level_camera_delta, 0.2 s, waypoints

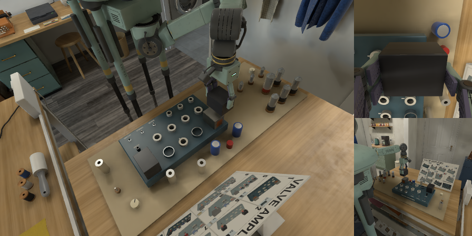R 95 465 451, 1 100 0, 59 -1 -81, 74. Base. Camera 655, -9 77 63, 99 12 0

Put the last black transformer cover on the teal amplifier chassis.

R479512495500500501490 B500500500
